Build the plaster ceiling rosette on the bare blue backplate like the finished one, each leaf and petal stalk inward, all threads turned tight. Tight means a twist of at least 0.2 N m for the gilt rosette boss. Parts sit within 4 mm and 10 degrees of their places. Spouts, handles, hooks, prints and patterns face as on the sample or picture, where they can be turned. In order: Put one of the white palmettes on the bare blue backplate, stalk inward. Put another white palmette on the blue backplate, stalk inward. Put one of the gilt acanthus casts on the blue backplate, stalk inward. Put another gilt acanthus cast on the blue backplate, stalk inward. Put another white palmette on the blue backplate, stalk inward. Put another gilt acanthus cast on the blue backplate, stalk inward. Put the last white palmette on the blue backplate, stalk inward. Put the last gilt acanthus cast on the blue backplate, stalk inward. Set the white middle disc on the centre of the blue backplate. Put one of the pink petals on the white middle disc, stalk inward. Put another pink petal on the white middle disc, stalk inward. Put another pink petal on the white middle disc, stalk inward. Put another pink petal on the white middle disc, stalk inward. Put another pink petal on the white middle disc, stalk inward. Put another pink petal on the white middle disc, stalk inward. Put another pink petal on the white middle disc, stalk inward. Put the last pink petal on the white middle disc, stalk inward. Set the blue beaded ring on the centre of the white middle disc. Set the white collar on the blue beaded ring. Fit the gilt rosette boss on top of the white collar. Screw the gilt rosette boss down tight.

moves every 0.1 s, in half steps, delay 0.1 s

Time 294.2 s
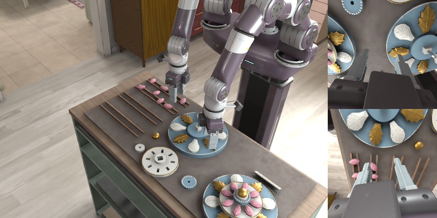C541 R507705504500600499447500415049e527590539 L534711448499600500488500599057e567598474

R448488570502482500500 L392516498
R464490550502486500500 L393518496497500504500
R478494532502490500500 L397520497
R491496517 L409522497499500504500
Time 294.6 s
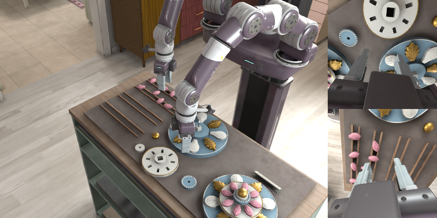C541 R496702518500600499459500409049e522587547 L511715448498600500488500599057e556612475

L427524497
L454522497
L476518500
L492508500
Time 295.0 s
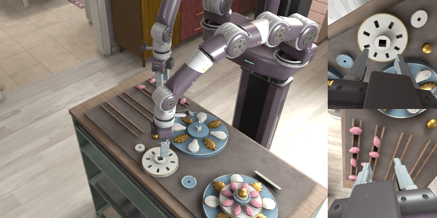C541 R495702520500600500461500408049e521586548 L495720448498600500488500599057e549628476

L500502500
hold
hold
hold
